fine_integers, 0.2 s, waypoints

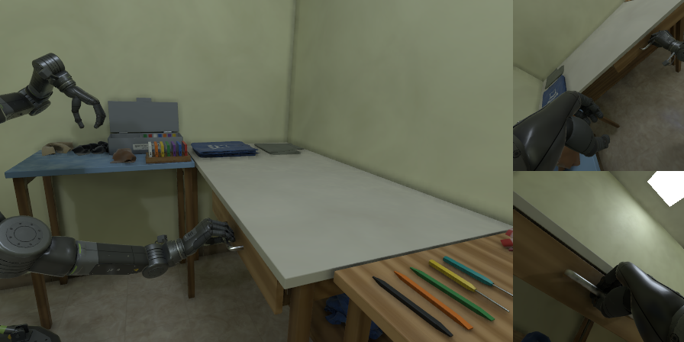R 779 -177 720, 94 0 -34, 34 0 94, 0, tips 14 43 123, 22 49 125, 4 48 124, -13 47 122, -27 55 109. L 380 271 1004, 0 0 -100, -100 9 0, 31, tips 15 -24 124, 21 -70 125, 4 -70 126, -12 -70 122, -28 -72 109. Base. Camera 550 -936 1139, 36 89 -26, 93 -37 4
77881,-17669,71980,14597,14570,10228,0,1415,4270,12310,2207,4880,12496,398,4796,12371,-1254,4727,12189,-2705,5488,10854,37958,27140,100370,-21165,23197,-5,3147,1528,-2362,12439,2097,-7003,12540,426,-7014,12568,-1245,-7044,12158,-2751,-7225,10906,0,0,0

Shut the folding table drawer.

78326,-17630,71980,14676,14641,10209,0,1714,6058,11533,2002,3855,12043,436,4515,12208,-1254,4718,12188,-2768,5439,10902,37912,27100,100407,-21159,23193,6,3154,1522,-2321,12436,2102,-7054,12550,429,-7011,12571,-1224,-7014,12152,-2766,-7233,10917,-40,41,-3
